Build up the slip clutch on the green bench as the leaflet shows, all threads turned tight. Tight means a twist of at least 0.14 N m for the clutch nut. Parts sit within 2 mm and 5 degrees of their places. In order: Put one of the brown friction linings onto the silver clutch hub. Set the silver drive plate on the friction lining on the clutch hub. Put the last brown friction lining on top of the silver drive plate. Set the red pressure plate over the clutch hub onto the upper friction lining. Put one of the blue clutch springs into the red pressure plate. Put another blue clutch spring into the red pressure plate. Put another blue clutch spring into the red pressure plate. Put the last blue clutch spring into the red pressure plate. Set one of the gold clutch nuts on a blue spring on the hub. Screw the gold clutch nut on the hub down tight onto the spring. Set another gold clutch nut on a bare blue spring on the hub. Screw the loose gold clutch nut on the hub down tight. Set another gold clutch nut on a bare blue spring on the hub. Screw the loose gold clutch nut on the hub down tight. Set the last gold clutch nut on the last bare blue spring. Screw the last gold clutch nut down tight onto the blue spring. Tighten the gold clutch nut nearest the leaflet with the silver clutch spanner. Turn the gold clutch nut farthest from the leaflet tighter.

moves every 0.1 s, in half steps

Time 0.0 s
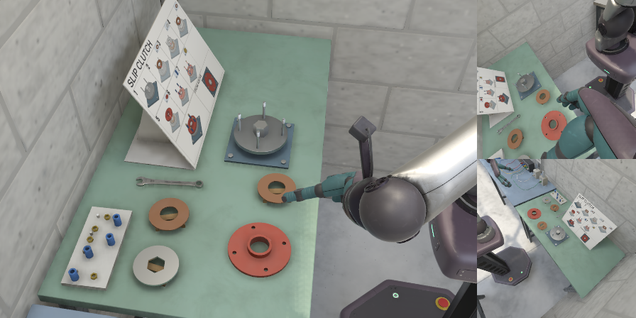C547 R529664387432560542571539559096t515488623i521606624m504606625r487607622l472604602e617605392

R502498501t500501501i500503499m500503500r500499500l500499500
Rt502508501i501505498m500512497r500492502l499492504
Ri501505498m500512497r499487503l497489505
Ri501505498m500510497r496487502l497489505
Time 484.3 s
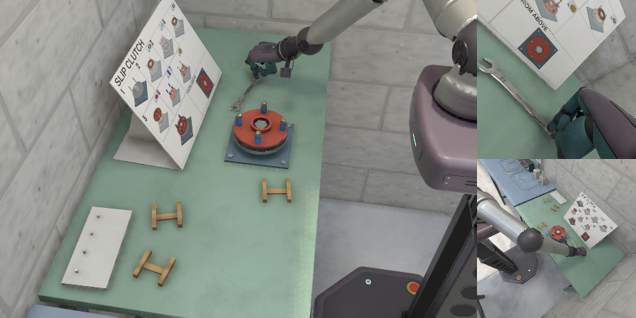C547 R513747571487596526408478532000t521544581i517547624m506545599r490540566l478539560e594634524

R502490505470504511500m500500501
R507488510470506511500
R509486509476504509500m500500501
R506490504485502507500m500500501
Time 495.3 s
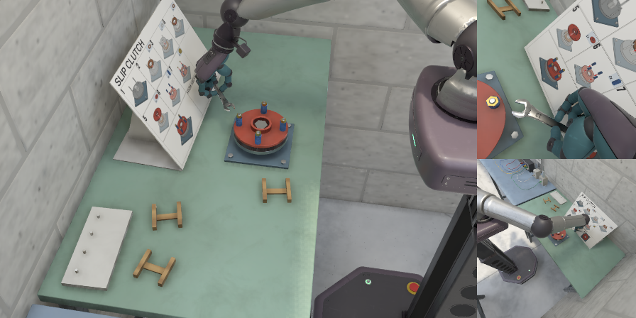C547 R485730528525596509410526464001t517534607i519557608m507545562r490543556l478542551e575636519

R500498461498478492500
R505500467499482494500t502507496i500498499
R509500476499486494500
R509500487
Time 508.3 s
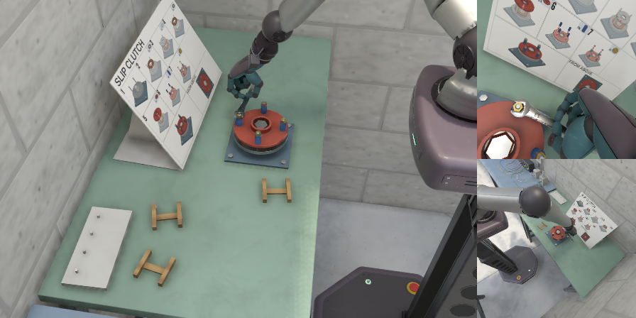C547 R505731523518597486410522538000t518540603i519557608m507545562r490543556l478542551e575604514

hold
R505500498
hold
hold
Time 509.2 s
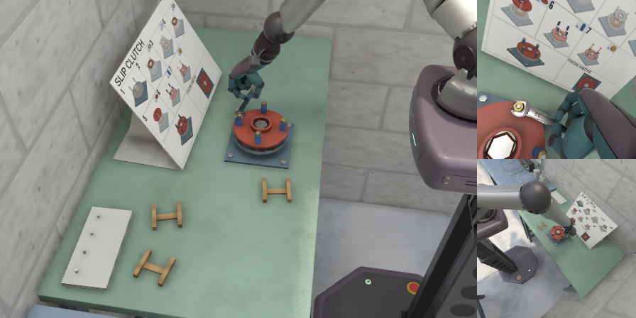C547 R505731523517598486411521540000t518539605i518558609m507543568r490540561l479541554e573602513

Rm500500506l500499503
Rt500497502m500500502r500500502
Ri501498498m500500502r500500502l500500502
Rt500498501m500500502r500500502
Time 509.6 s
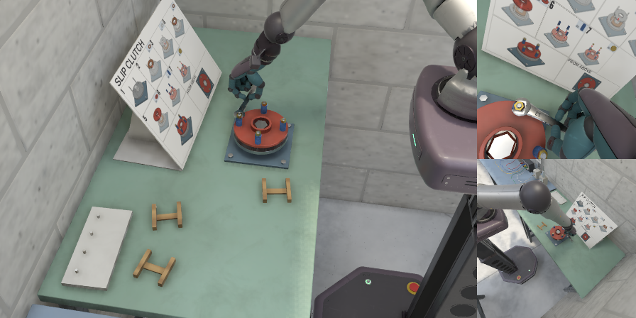C547 R506731523517598486411521540001t518536607i518560609m507543572r490540564l478540556e573602513

Rr500500502
Rt500501499i500497498l501500502
hold
R505498498
Rt500500499i500498499l500499501
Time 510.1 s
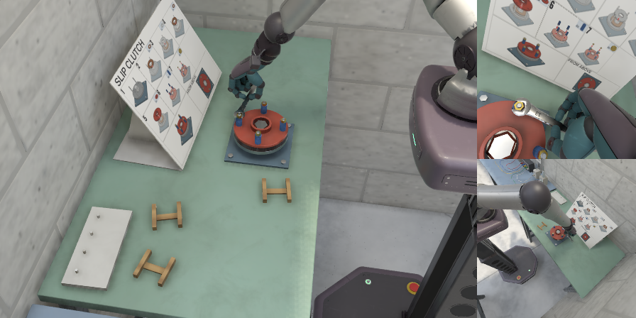C547 R506731523517598486411521540001t518535607i518559608m507543574r490540566l479540559e573602513

Rt500502498i500497498m500500499r500500499l500499500
Rt501504498i501495498m500500497r500500497l500500497
Rl501501497
Rm500500497r500500497
Rt500504498m500500497r500500497l501501498
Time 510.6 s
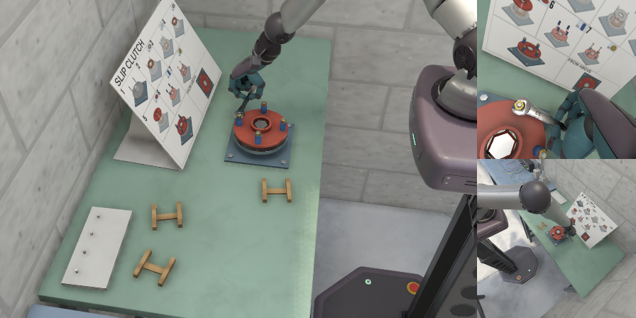C547 R506731523517598486411521540000t518536606i518559608m507543571r490540563l479540556e573602513

Rt500503498i500496498r500500498
Rt500501499i500499499m500500501r500500501l500499500
R505500498t500499500i501500500l500499501
R505500498504500505500t500499500i501500500
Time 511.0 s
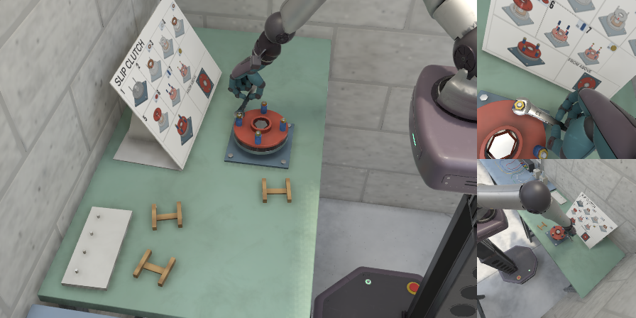C547 R506731523517598486411521540001t518536606i518560608m507543570r490540563l479539556e573602513

R506502495504500509500t500500501i500499500
R507506490504500514500
R506502495506500517500t500501500e388468408
R505496498507500521500i500497499e385476403
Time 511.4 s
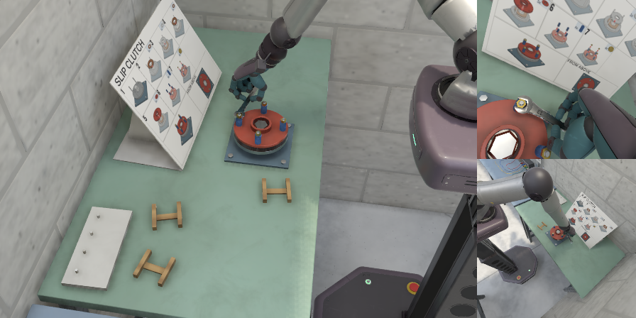C547 R506732522511599488410515541002t518536606i518562609m507543571r490540563l479539556e562598504

R502490499509500524500
R502492499509500524500i501496498
R503496501510500522500i501495498
R503498503507500515500
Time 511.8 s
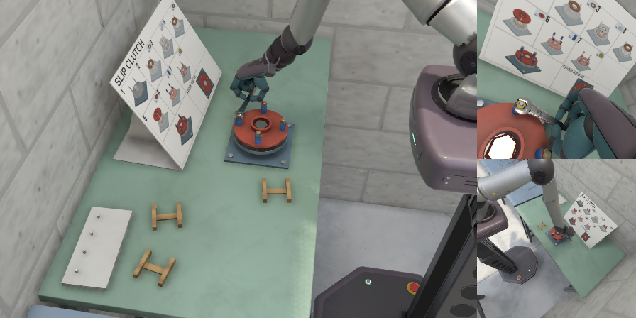C547 R506731522497600493409501541001t518536606i518561609m507543571r490540563l479539556e550597494

Ri501495498
hold
Ri501496497
hold
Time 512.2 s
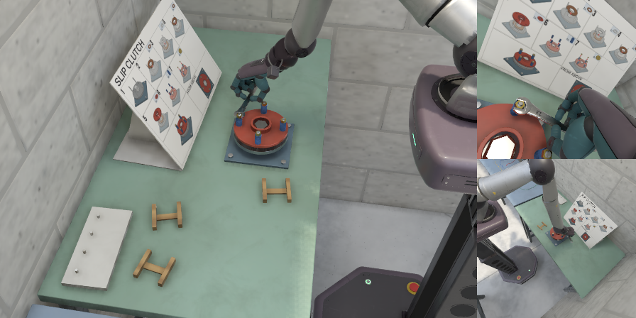C547 R506731523494600494409497541001t518536606i518560609m507543571r490540563l479539556e549597494

hold
Rt500500499m499500503r500500503l500500503
Rt500502498i500494497m499500501r500500501l500500501
Rm500500498r500501498l500500499
R502498499i501495498r500500497
Rt501503499m500500497r500500497l501501498
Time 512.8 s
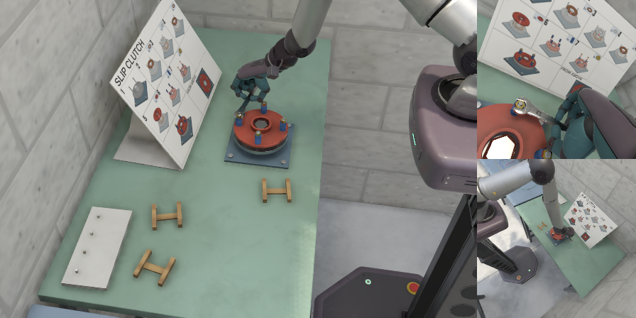C547 R506731523494600494409497541001t517536606i518560608m506543570r490540562l478539556e549597494

R500498500t501504498i501494497m500500497r500500497l501501498
Rm500500497l501501498
Rt501505498i501493497m500500497r500500497l500500498
R500496500m500500497r500501497l500500498
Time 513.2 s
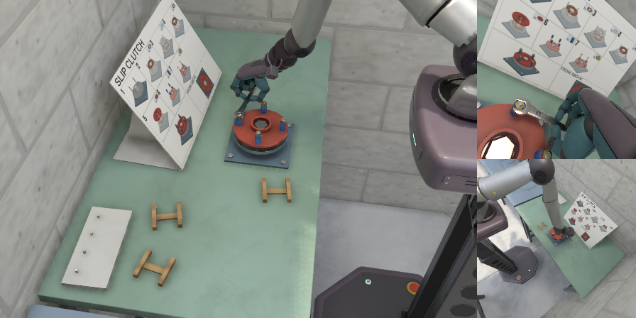C547 R505731523494600494409497541001t517536606i518560609m506543566r490540559l479540554e549597494

Rl500500498
Ri501493496m500501498l500501498
Rm500501498r499501499
Ri501494497r499501499
Rt501505498m500501499l500501499
Rr500501499
hold
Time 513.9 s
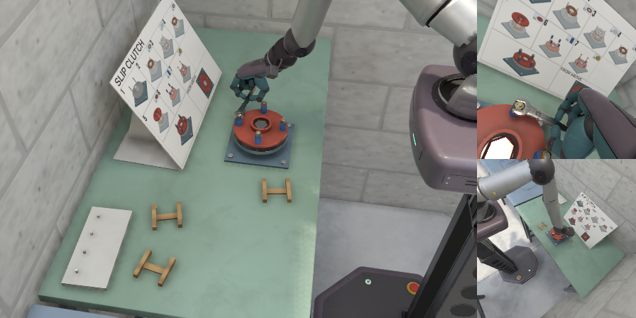C547 R505731523494600494409497541002t518535606i519559609m506545563r490543556l478542551e549597494

Ri501495497
R500498500501498502500t500504498
R500498500501494502500
R498498501500492500500
R498498501500492500500l500500501
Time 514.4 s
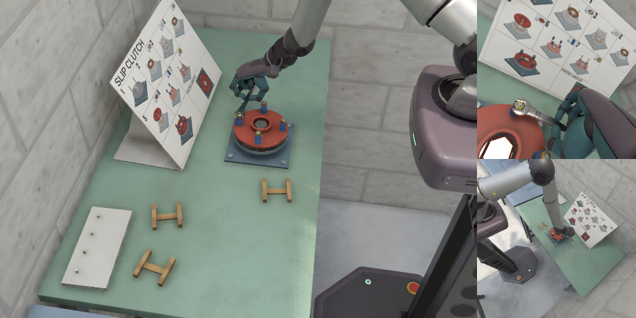C547 R505731523494600494408497539002t518535606i519559609m506545563r490543556l478542551e550598494

hold
hold
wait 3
R501498502
R502498505
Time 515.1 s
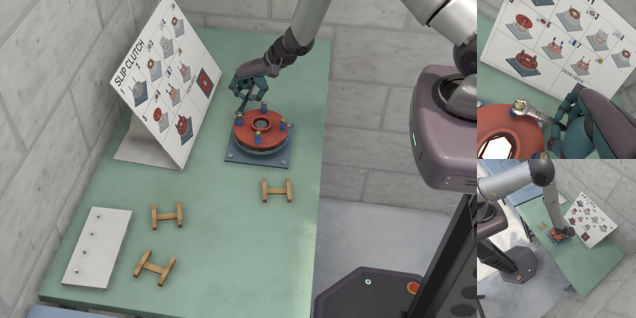C547 R505731523494600494407497537002t518535606i519559609m506545563r490543556l478542551e550598495

R502498508
R503498507
R502498508
R503500507
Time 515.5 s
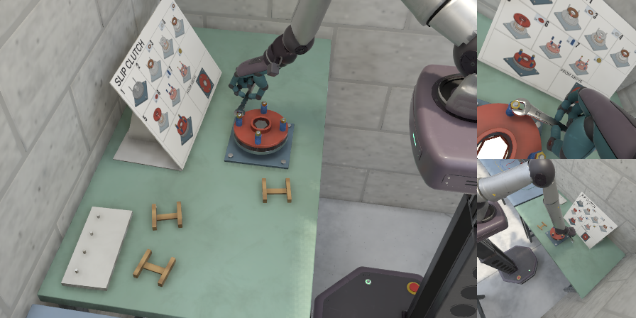C547 R505731525494600494407497537002t518535606i519559608m506545563r490543556l478542551e551598496

R502498510
R504498509
R502494510
R503492507
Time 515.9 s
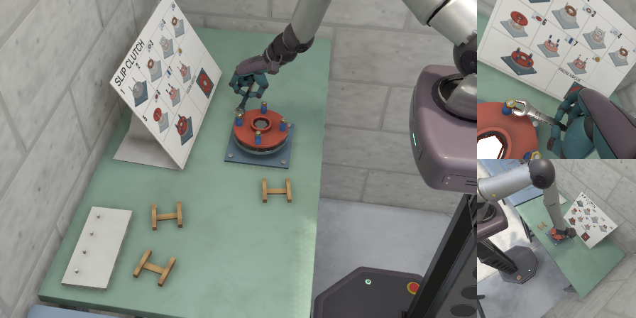C547 R505731526494600494407497537002t517535606i519559608m506545563r490543556l478542551e552598497

R501490506
R502492504t501505498l501500499
Rt501505497
hold
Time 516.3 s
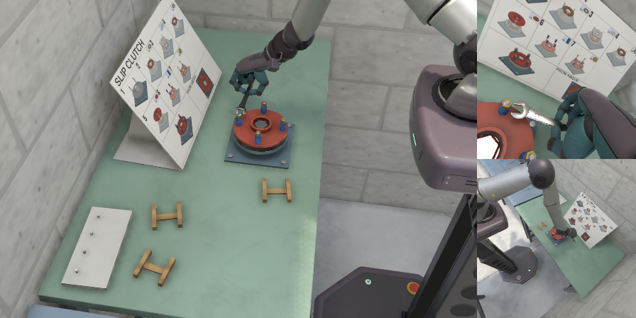C547 R505730528494600494407497537002t517535606i519559608m506545563r490543556l478542551e553598497

Ri500496498
hold
hold
R481492498500502500500
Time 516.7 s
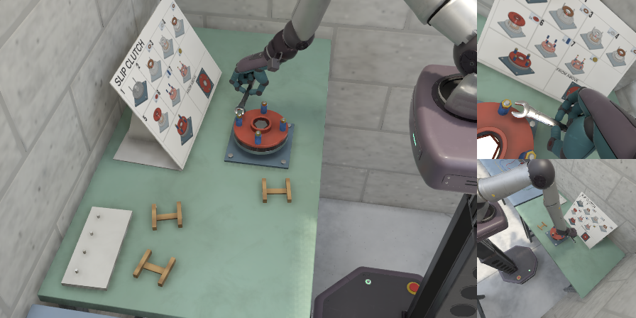C547 R505730528494600494407497537002t517535606i518559608m506545563r490543556l478542551e553598498

R459486497500506500500
R440480490500508500500
R438480480502510499500
R443482467503512501500
